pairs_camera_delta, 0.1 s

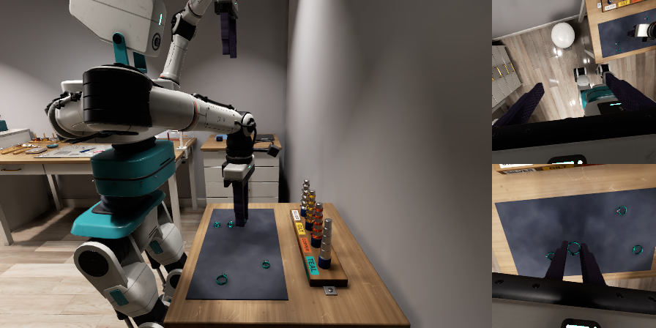R -11 149 689, 2 95 32, -26 31 -92, 25. L -56 -391 885, 2 95 31, -12 31 -94, 128. Base. Camera 420, -2 -95 -31

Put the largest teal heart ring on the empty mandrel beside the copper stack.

R: position x=+30 y=-29 z=-33 rotation rx=+0.0 ry=-3.0 rz=-0.5 grip=-25 | L: position x=+0 y=+0 z=+0 | base forward=+0 left=+0 turn_left=+0.0
